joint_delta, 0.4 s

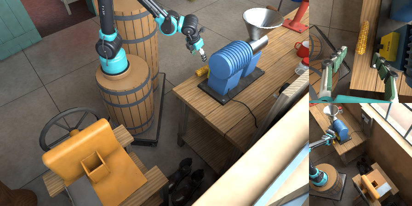R joints -81 9 133 18 76 127, 214 489 874, -26 28 -92, 74 68 -1, 75. Camera 1171 380 1621, -62 -12 -78, -12 99 -6

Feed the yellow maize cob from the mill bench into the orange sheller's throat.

R497511511502495505500
